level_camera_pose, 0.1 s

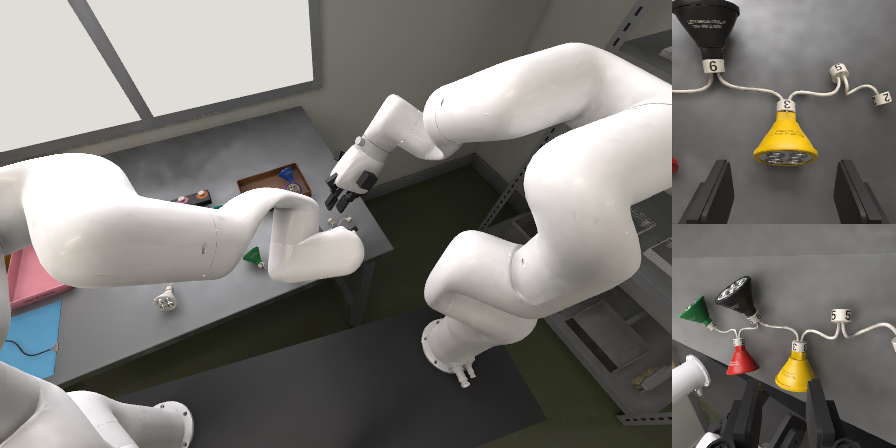R 5 580 485, -51 80 -32, 77 59 23, 29. L -21 626 378, -11 83 55, 82 -24 53, 63. Camera 696, 0 81 58, 100 0 0
R501645371449580468577559523029 L495656345489583555582476553063

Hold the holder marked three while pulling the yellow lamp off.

R501646371 L494663349489583555582476552063
